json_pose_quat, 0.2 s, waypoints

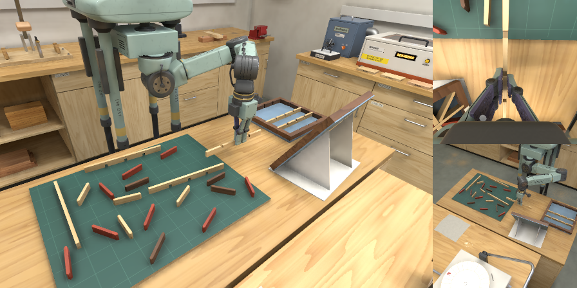R 600 108 74, 1 0 -100, -100 -2 -1, 7. Base. Camera 1146 -441 548, -65 53 -55, 61 79 4
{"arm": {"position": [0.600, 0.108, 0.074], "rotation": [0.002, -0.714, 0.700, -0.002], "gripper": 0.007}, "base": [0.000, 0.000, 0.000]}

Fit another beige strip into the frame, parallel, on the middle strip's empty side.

{"arm": {"position": [0.579, 0.162, 0.074], "rotation": [0.003, -0.714, 0.700, 0.002], "gripper": 0.000}}
